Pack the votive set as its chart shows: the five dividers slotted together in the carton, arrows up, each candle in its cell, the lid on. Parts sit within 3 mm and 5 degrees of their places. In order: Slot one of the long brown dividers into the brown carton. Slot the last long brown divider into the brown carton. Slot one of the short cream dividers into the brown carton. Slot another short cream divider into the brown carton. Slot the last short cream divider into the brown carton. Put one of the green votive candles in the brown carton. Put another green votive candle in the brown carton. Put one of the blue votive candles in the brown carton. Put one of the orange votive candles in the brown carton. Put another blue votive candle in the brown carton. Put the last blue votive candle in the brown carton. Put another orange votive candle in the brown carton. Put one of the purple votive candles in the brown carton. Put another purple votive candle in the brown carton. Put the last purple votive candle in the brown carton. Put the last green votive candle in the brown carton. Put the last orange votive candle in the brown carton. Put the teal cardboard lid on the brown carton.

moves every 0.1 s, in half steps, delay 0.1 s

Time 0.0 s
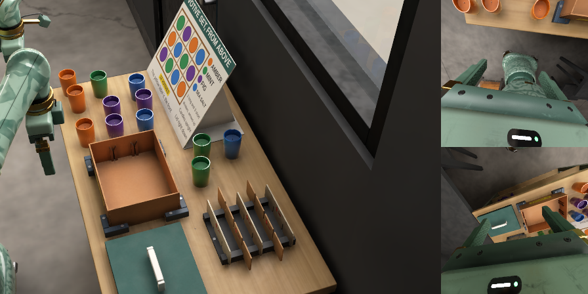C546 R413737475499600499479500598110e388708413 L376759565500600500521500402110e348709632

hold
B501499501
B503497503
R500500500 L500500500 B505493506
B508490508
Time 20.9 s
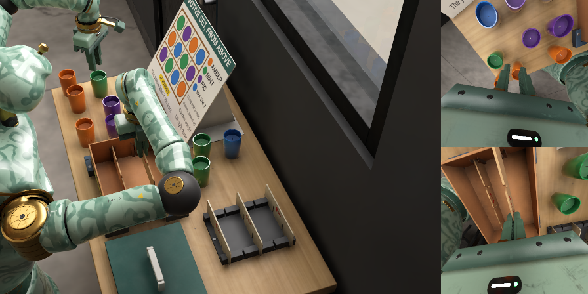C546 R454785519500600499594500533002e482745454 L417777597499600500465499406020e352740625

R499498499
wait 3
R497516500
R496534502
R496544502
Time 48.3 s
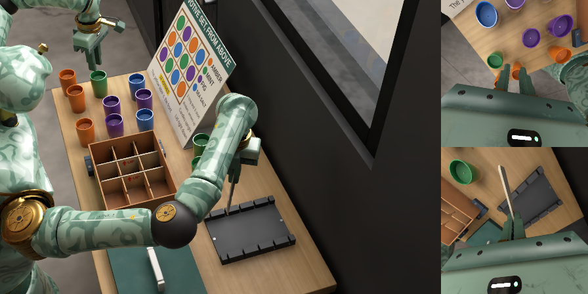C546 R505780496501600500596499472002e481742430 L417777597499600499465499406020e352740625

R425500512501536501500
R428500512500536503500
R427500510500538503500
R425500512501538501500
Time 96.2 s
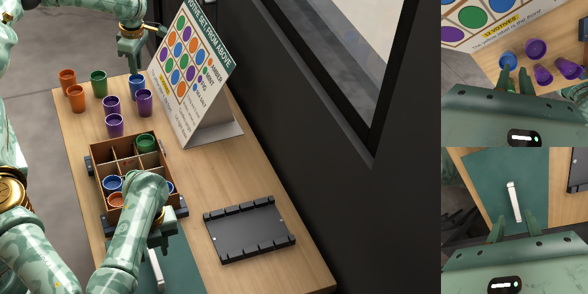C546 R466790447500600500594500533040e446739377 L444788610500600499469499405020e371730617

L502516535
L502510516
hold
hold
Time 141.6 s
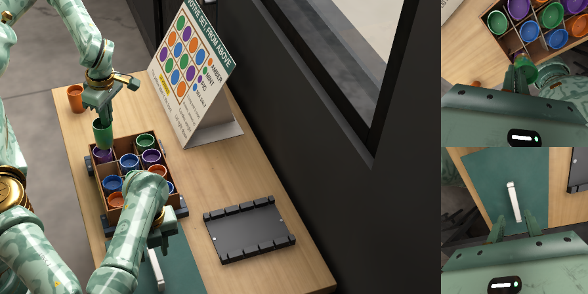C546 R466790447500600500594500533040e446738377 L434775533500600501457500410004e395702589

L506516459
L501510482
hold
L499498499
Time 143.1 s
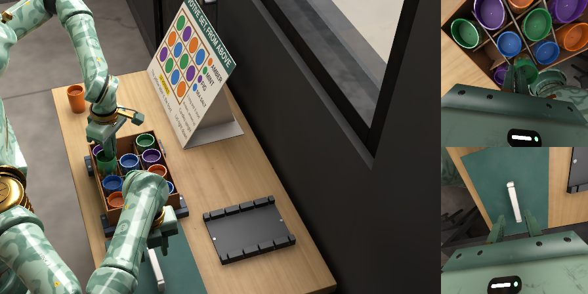C546 R466790447500600500594500533040e446738377 L435794524500600499457499410004e404714585

L500532500
L499518499
L499508499500500500510
hold
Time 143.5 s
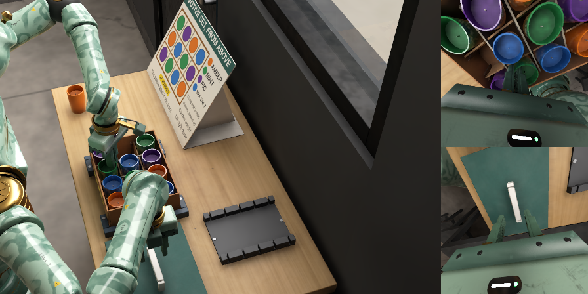C546 R466790447500600500594500533040e446738377 L435800524500600499457499410006e405717585

hold
hold
hold
hold
L497466503
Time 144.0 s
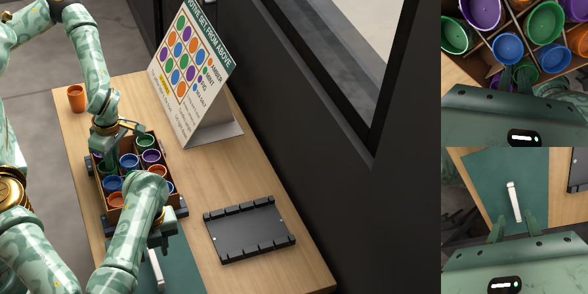C546 R466790447500600500594500533040e446738377 L435800524500600499457499410014e405717585

L493436510
L477434533
L463450562500500500506
L455472579
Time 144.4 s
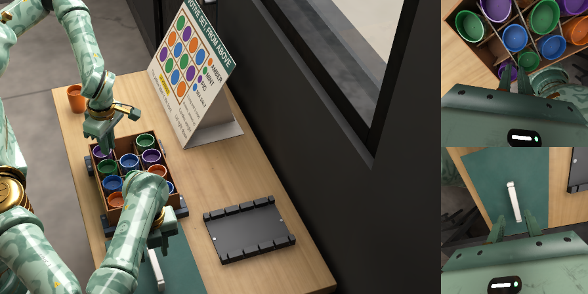C546 R466790447500600500594500533040e446738377 L429787534501600499457499410020e396709592

L450488585
L448498586501500501500
L447500588
L447500590
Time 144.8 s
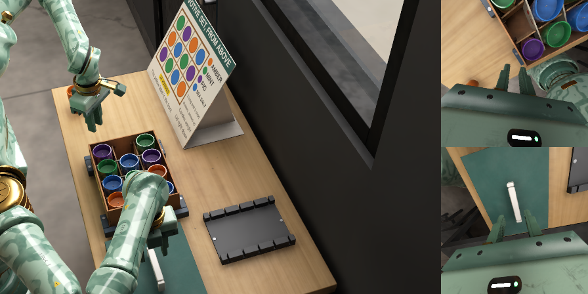C546 R466790447500600500594500533040e446738377 L418786553500600499457499410020e379710607

L447500590
L449502589
L448502586
L448500586
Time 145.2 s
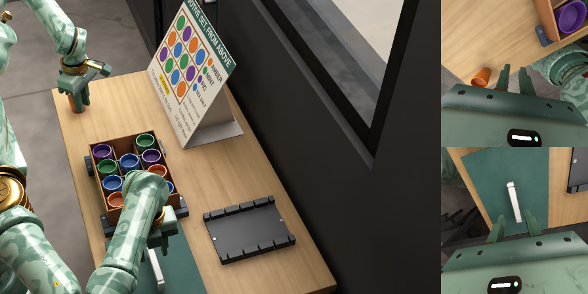C546 R466790447500600500594500533040e446738377 L408787570500600499457499410020e356716619

L448502586
L454506580
L461510570503500500500
L472516550
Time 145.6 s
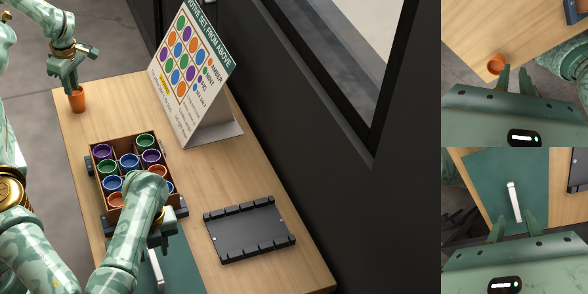C546 R466790447500600500594500533040e446738377 L399788587501600499457500410020e335724622

L482518530
L490512513
hold
L500500500500500500500
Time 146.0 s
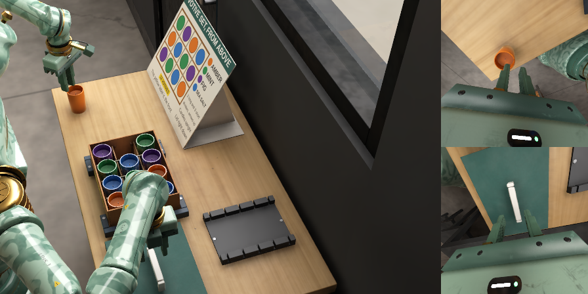C546 R466790447500600500594500533040e446738377 L396790591501600500457500410020e331727622

L500500500
hold
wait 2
L501526501
L503552503
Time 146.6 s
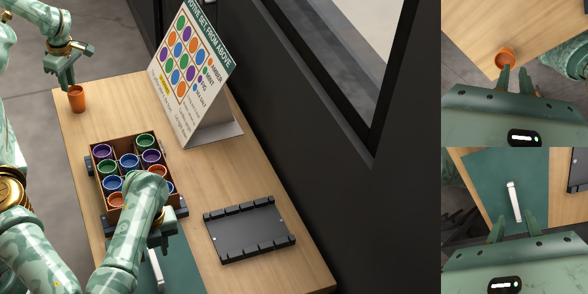C546 R466790447500600500594500533040e446738377 L396793591500600500457500410020e332728622

L501552501
L500538500
L499520499
hold
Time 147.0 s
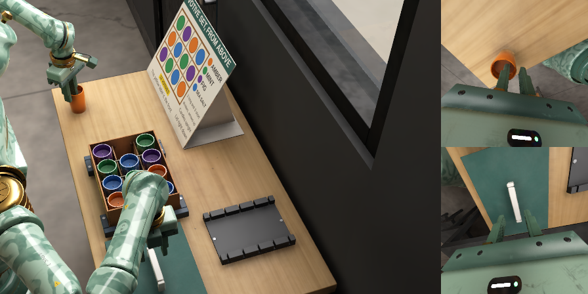C546 R466790447500600500594500533040e446738377 L397802591500600500457500410020e333731623

hold
L500498500500500500480
hold
L500500500
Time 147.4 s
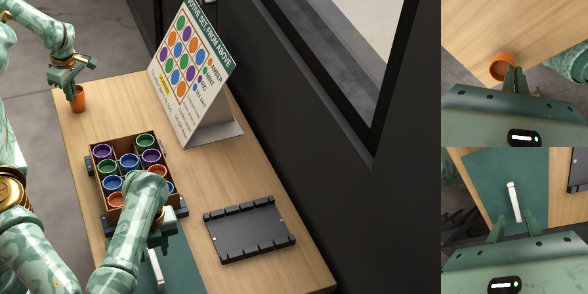C546 R466790447500600500594500533040e446738377 L397801591500600500457500410004e333731623

hold
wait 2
L500462500
L499424499e489470497
L498402496e490460490
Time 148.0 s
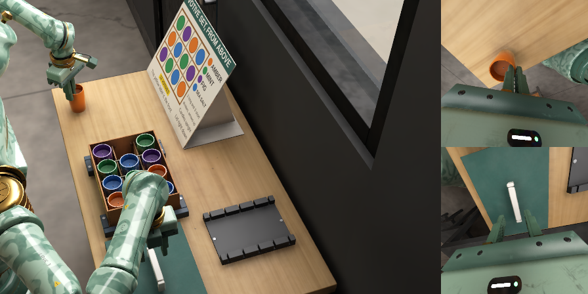C546 R466790448500600500594500533040e446738377 L397796591500600500457500410004e332728623

L504396490
L523416467
L545440438
L557468419
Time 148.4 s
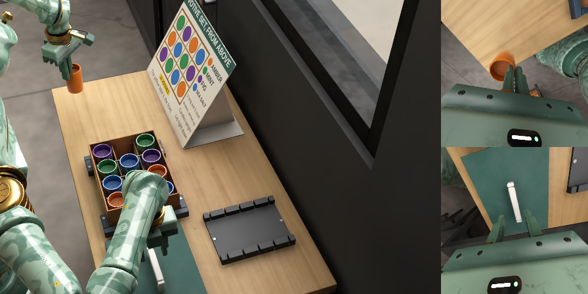C546 R466789448500600500594500533040e446738377 L400777586500600500457500410004e340717621

L561486412
L563496411
L564498409
L564498409
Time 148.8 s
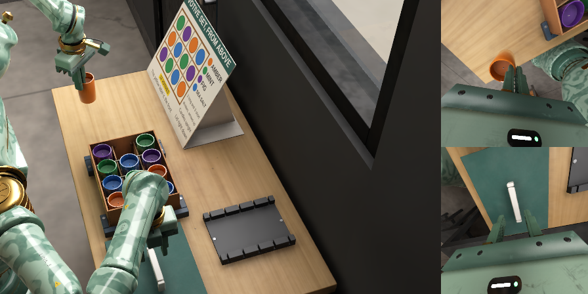C546 R466790448500600500594500533040e446738377 L414775567500600500457500410004e363707613

L563496411499500499500
L563496411
L563498411e586482430
L559502415e577488427
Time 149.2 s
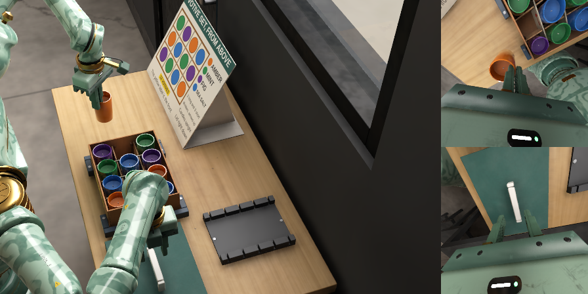C546 R466790448500600500594500533040e446738377 L428775548499600500457499410004e384702599

L552504425
L537512447499500499500
L522516468
L510510487
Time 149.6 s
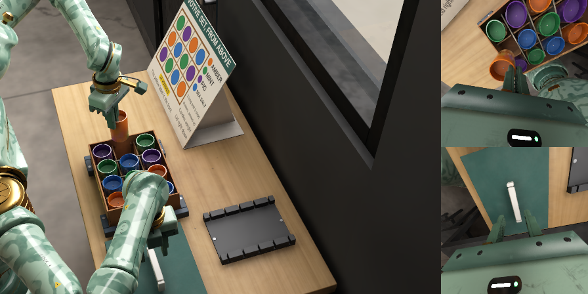C546 R466790447500600500594500533040e446738377 L438777534499600500457499410004e395703589

L503502497
hold
hold
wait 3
L499518501
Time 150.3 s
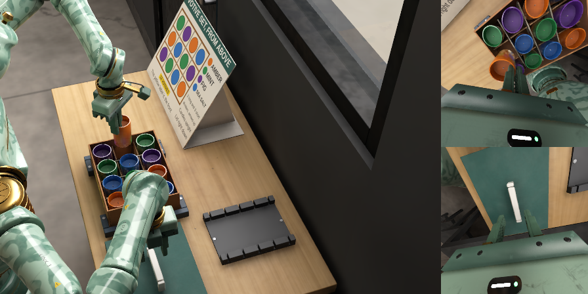C546 R466790447500600500594500533040e446738377 L439778533500600499457499410004e396704589

L499538501
L500554500
L500562500
L497560500
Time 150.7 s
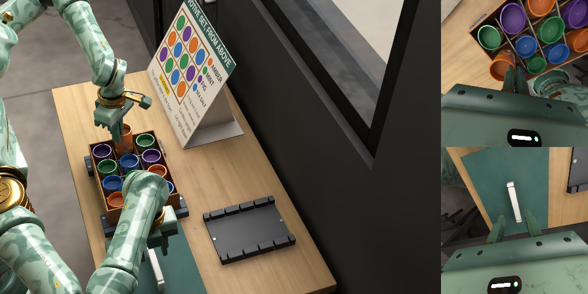C546 R466790447500600500594500533040e446738377 L439789533500600499457499410004e399710589

L497552500
L500542500
L500532500
L500518500
